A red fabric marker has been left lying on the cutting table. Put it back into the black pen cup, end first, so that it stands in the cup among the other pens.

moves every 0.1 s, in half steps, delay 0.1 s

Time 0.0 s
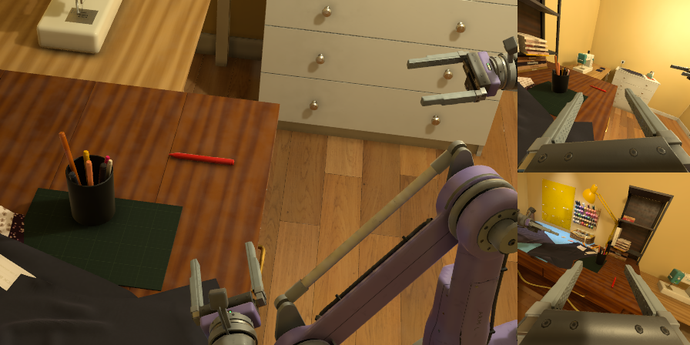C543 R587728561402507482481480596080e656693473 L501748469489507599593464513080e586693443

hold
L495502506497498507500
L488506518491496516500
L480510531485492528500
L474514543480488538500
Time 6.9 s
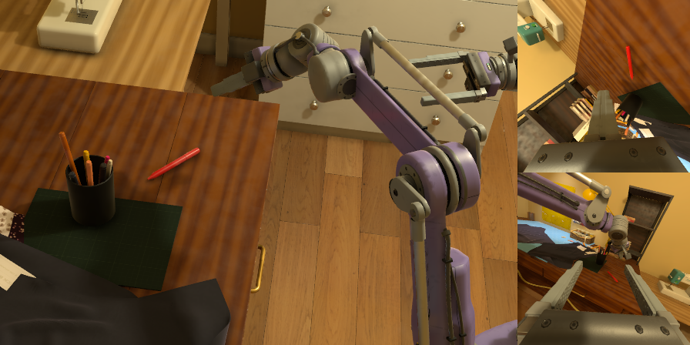C543 R587728561402507482481480596080e656693473 L494752578429565528534566434000e576699464

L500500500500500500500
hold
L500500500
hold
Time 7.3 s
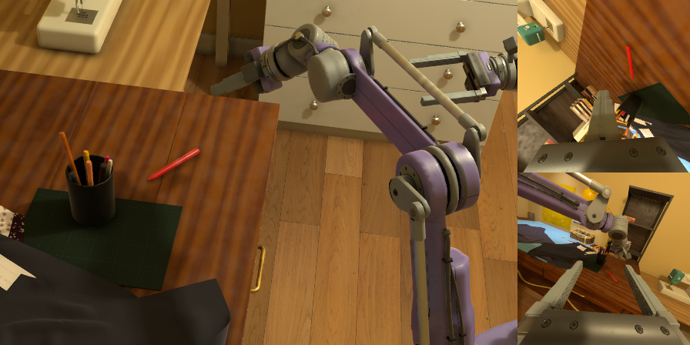C543 R587728561402507482481480596080e656693473 L494753578430565529534566434000e576699464

hold
L496512505491498504500
L492528510481498508540
L490552521468496510540
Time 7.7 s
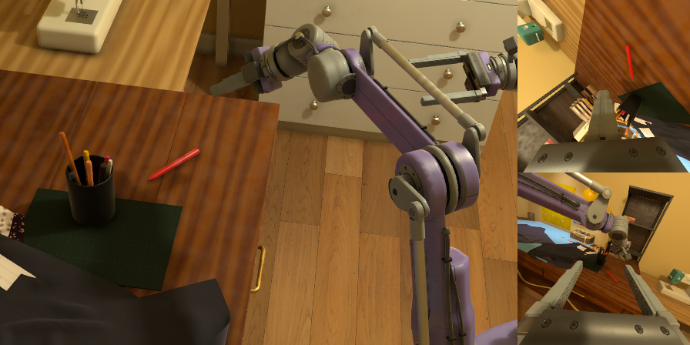C543 R587728561402507482481480596080e656693473 L494753578429565526534565432000e575700466

L488570528459496511540
L486584532454496508529
L486592529452494504500
L487598526452494502500
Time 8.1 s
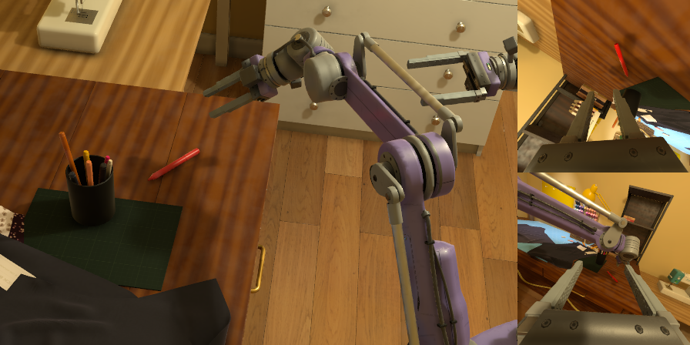C543 R587728561402507482481480596080e656693473 L491768584423564506532546417042e571710482

L487598524453494496500
L486588515458494493500
L484574509464494491500
L486554505474496491500
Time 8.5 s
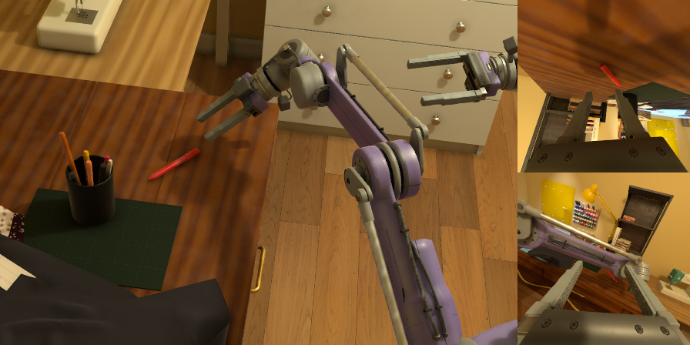C543 R587728561402507482481480596080e656693473 L488788589425563480536514408043e566733503

L491536501485498493500
L494520499493500497500
hold
hold
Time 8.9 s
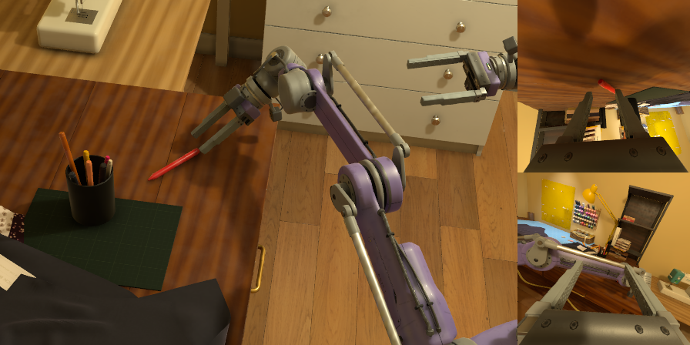C543 R587728561402507482481480596080e656693473 L486797589428563470538500408043e564748509

hold
L490514497
L483528493501500502486
L481528491
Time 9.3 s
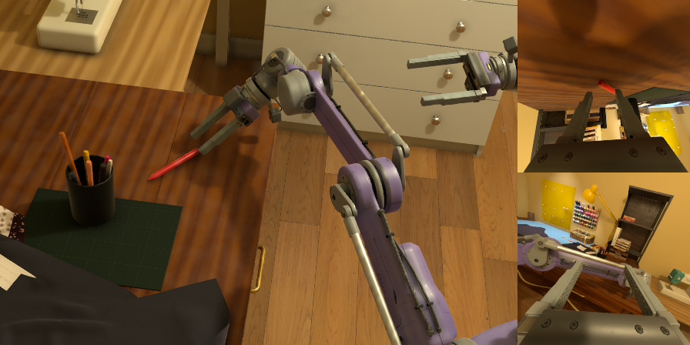C543 R587728561402507482481480596080e656693473 L485798589428563470538500408043e563748509

L488518494
hold
hold
L500500500500500500480
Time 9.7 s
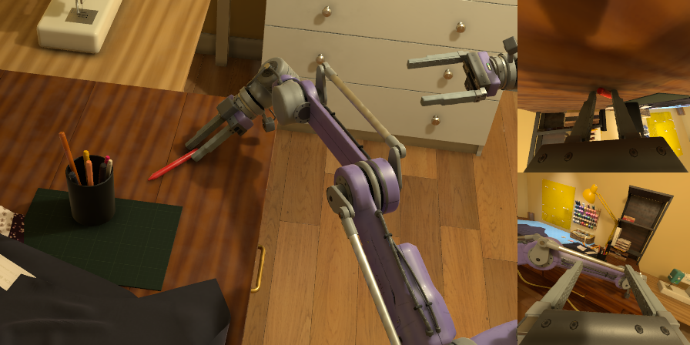C543 R587728561402507482481480596080e656693473 L482803588428563471538501408029e562748509

hold
hold
hold
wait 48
L498480501502498499494
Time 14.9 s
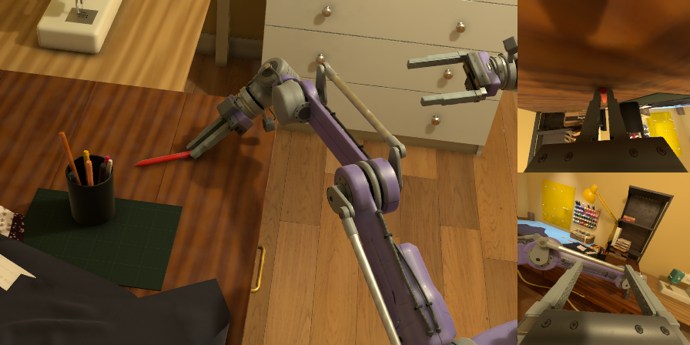C543 R587728561402507482481480596080e656693473 L482802587428562471538501408011e562748509

L497456500506498501494
L496432498515496504494
L496414498526494509500
L493400497541490513500
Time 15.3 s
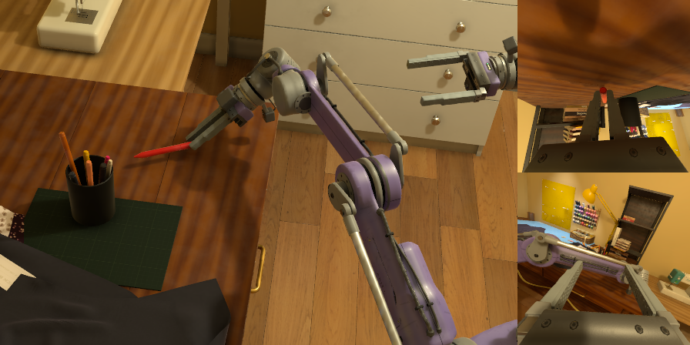C543 R587728561402507482481480596080e656693473 L482794588428563473540506408011e562744507

L489394495551486513500
L487392492557484512500
L485394489560484509500
L481398484561484504500
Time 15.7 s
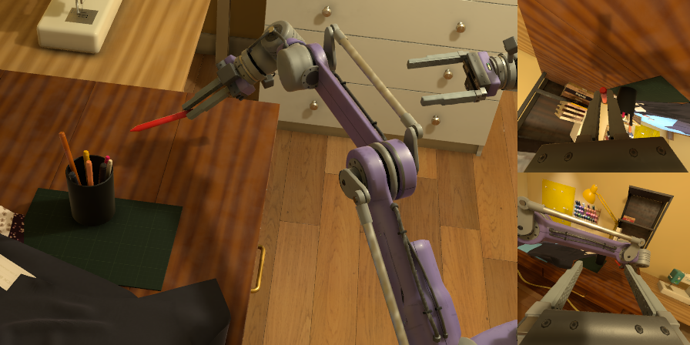C543 R587728561402507482481480596080e656693473 L480771587424564488546541421011e564726497

L478404479562484501500
L474410474561484496500
L471414469561484494500
L469420463561482489500
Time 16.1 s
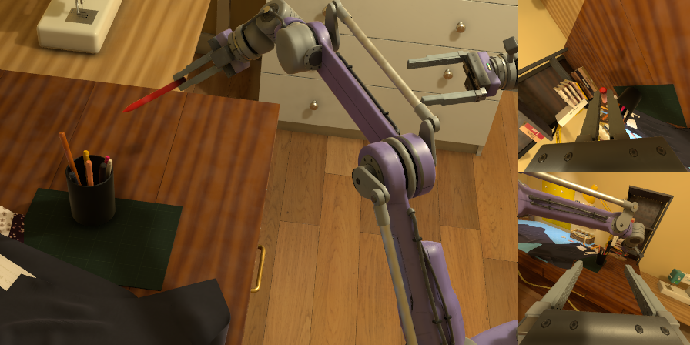C543 R587728561402507482481480596080e656693473 L475750582424564508554570454011e566712482

L467428460559482486500
L462436456558484482500
L458442451557484477500
L455450443555482474500
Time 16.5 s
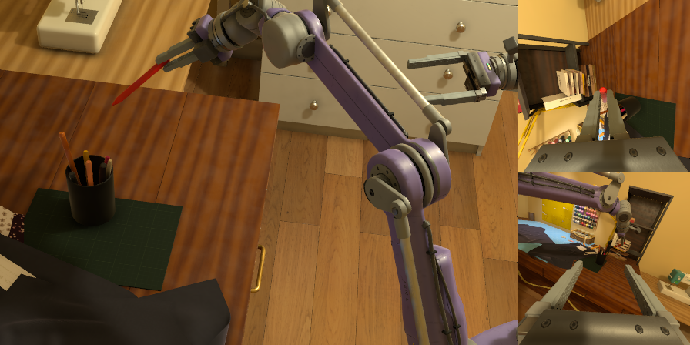C543 R587728561402507482481480596080e656693473 L468734573429564528566575496011e567703469

L452458438553482471500
L449468433550484467500
L444474427548484464500
L441484422546482461500
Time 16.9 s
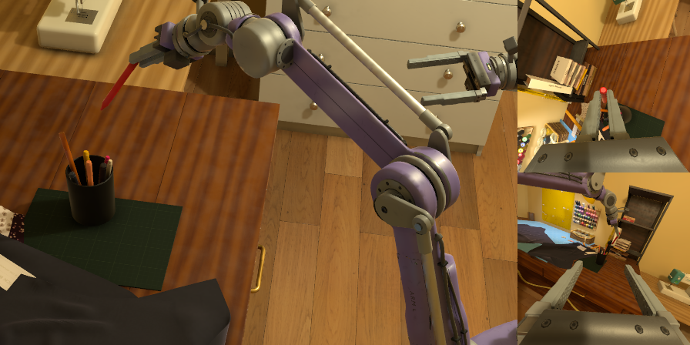C543 R587728561402507482481480596080e656693473 L457724560438565545579552533011e567699459

L441490422542484459500
L447496432534486464500
L457500445525488470500
L470504460517492479500
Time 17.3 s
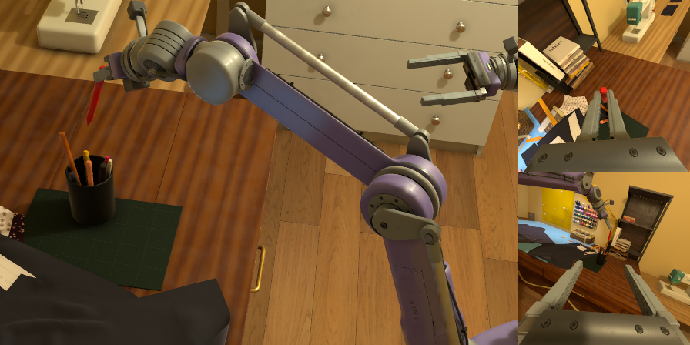C543 R587728561402507482481480596080e656693473 L445721543451565558583515553011e562700455

L482504474510496486500
L491502487504498492500
hold
hold
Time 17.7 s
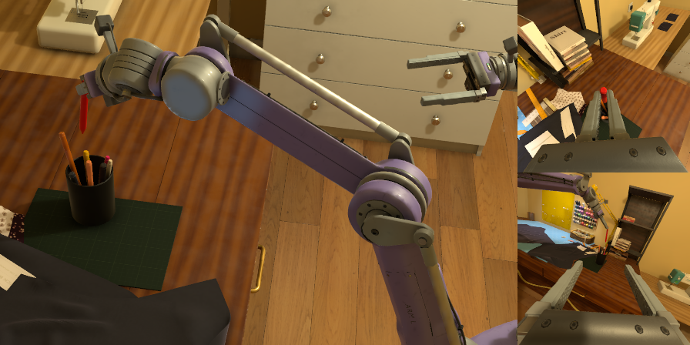C543 R587728561402507482481480596080e656693473 L440722537456565562582500557011e558701454

hold
hold
L500520503
L499540506499498498500
L495560511495496493500
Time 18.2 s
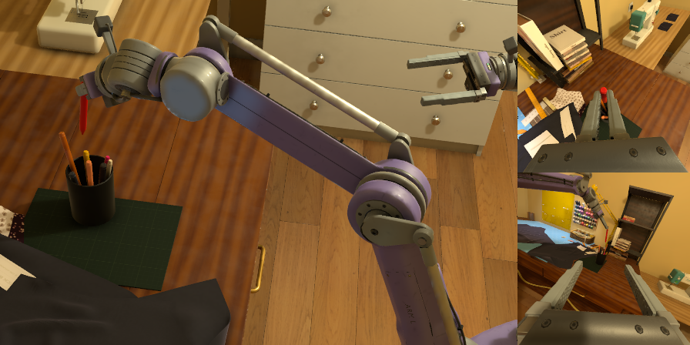C543 R587728561402507482481480596080e656693473 L440724537456565562582500557011e558701454

L491574516489494491500
L486582522482490485500
L483584524480488482500
L482586523480488482500
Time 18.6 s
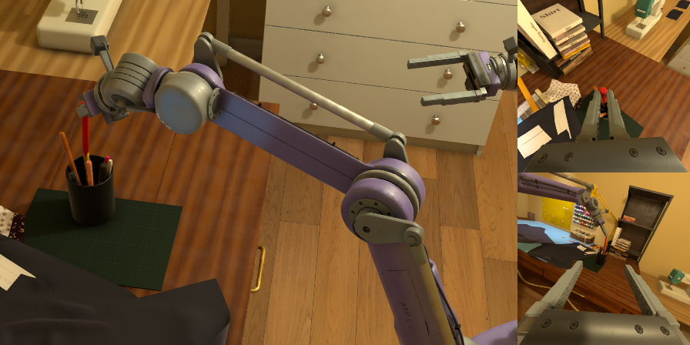C543 R587728561402507482481480596080e656693473 L438739540458572555579499561011e555704457

L484586519482488485500
L489580512487492492500
L493572507492496496500
L497560502
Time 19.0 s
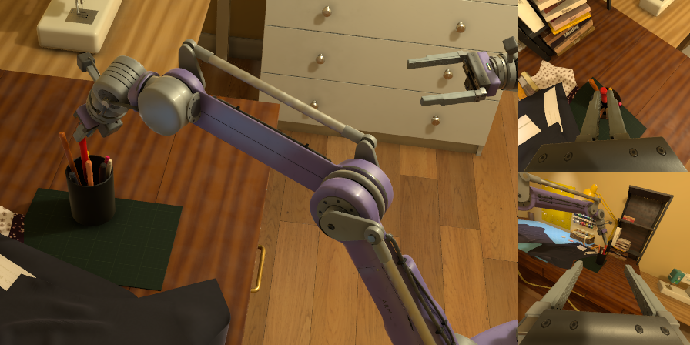C543 R586728561402507482481480596080e656693473 L434757544462582542574499568011e547711464

L500550503
L501540502
L500530500
L500520500
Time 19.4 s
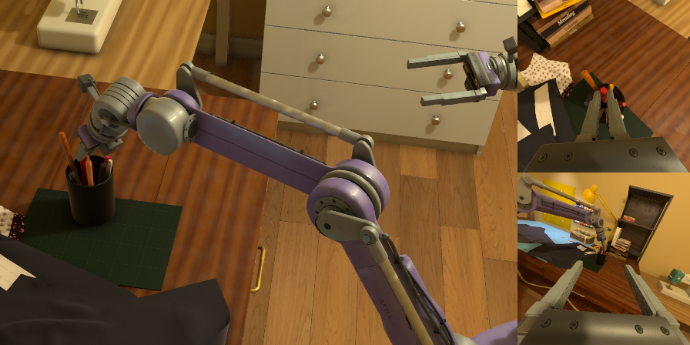C543 R587728561402507482481480596080e656693473 L434769545463583541573499568011e546712465

L500512500
L500506500
hold
hold
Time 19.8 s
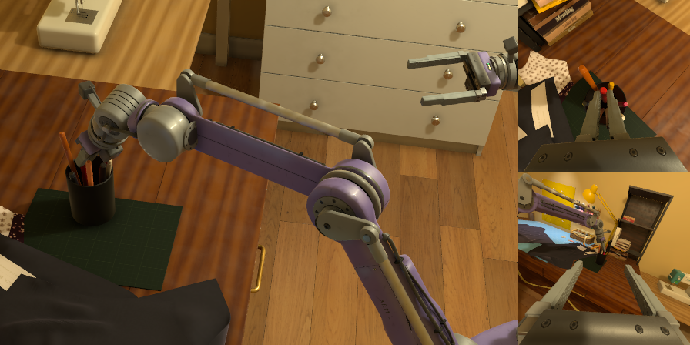C543 R587728561402507482481480596080e656693473 L434772545462583541573499568011e546712465

hold
L498502501500500500500
hold
hold
hold
L500500500
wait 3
L500500500500500500510
L500500500500500500508
hold
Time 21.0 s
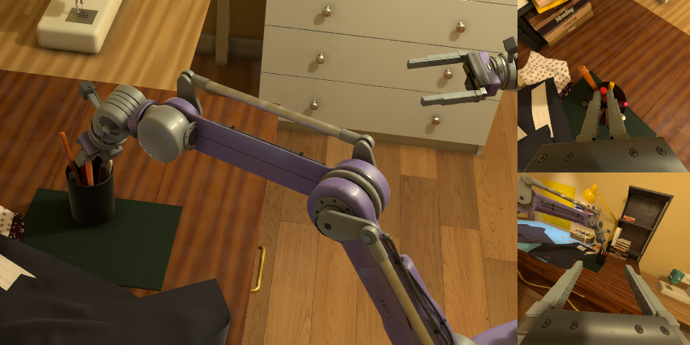C543 R587728561402507482481480596080e656693473 L434772545462583541573499568011e546712465

hold
L500498500
L504484495499500498500
L511468488
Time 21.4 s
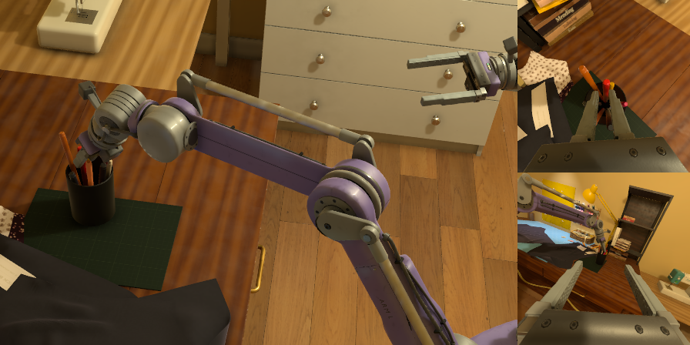C543 R587728561402507482481480596080e656693473 L434772545462583541573499568019e546712465

L521446478
L529430468500500500540
L541422454500500500540
L550424446500500500540
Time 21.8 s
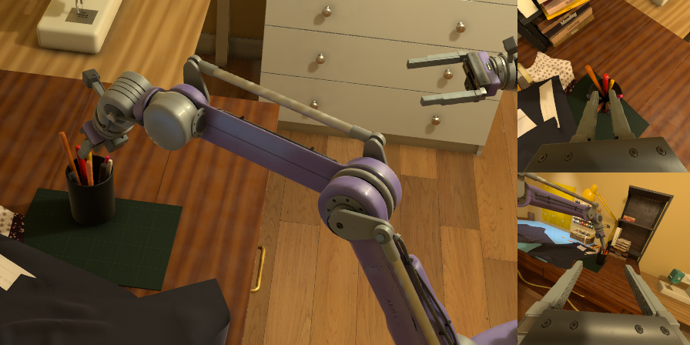C543 R587728561402507482481480596080e656693473 L438761540463584541573499568019e550707462

L552438445500500500540
L547454448500500500538
L536470458
L527482472
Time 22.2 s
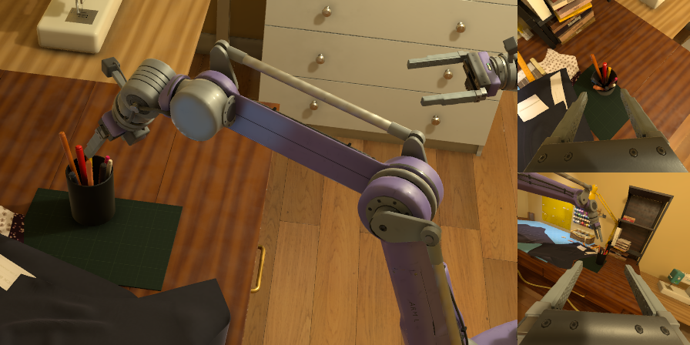C543 R587728561402507482481480596080e656693473 L449747528463583541573499568071e563699453

L514492488
hold
hold
hold
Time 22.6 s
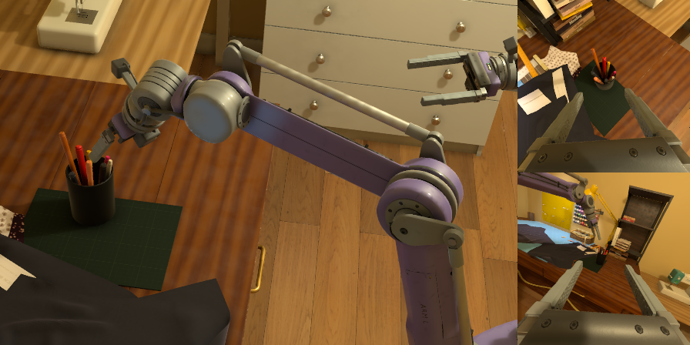C543 R587728561402507482481480596080e656693473 L452744525463583541573499568080e567697451

hold
hold
hold
hold
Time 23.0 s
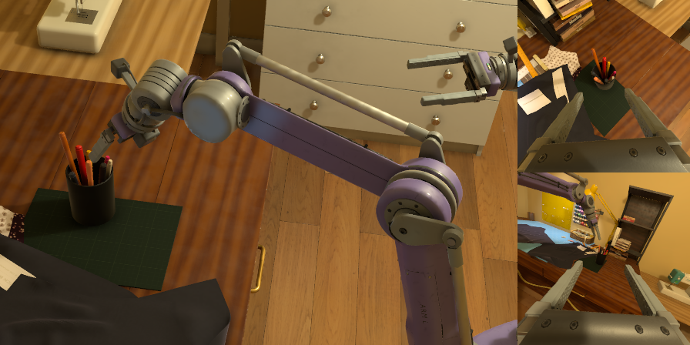C543 R587728561402507482481480596080e656693473 L452744525463584541573499568080e567697451

hold
hold
hold
hold
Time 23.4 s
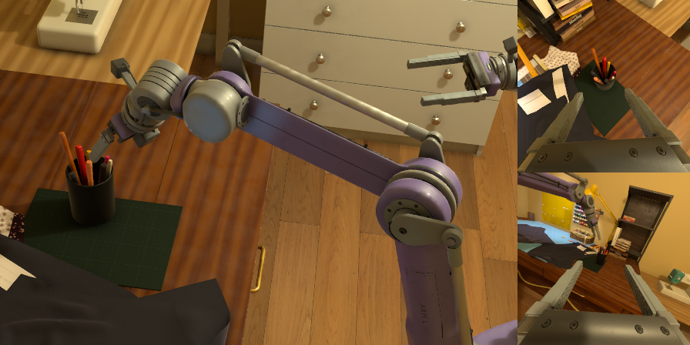C543 R587728561402507482481480596080e656693473 L452744525463584541573499568080e567697451

done
